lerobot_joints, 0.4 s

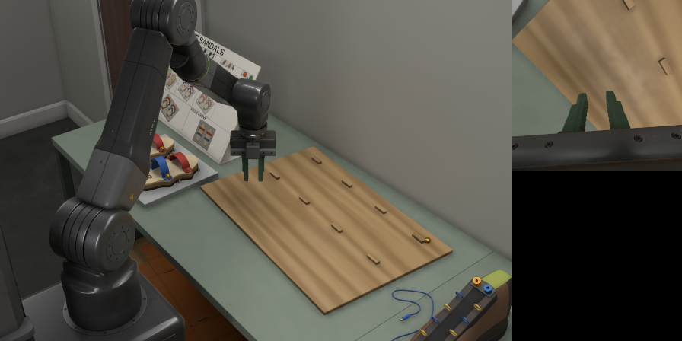R joints -26 48 82 0 49 -26, 566 175 103, 0 0 -100, 78 -62 0, 25. Torso joints 496. Base. Camera -298 -968 1071, 50 66 -55, 79 -61 -1
{"j1.pos": -25.9, "j2.pos": 48.3, "j3.pos": 82.1, "j4.pos": 0.3, "j5.pos": 49.3, "j6.pos": -25.9, "grip.pos": 23, "t1.pos": 495.9, "forward.pos": 0.0, "left.pos": 0.0, "turn_left.pos": 0.0}

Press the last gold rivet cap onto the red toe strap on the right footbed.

{"j1.pos": -14.0, "j2.pos": 52.1, "j3.pos": 74.6, "j4.pos": 0.1, "j5.pos": 52.9, "j6.pos": -11.7, "grip.pos": 23, "t1.pos": 495.9, "forward.pos": -0.1, "left.pos": 0.2, "turn_left.pos": 0.0}
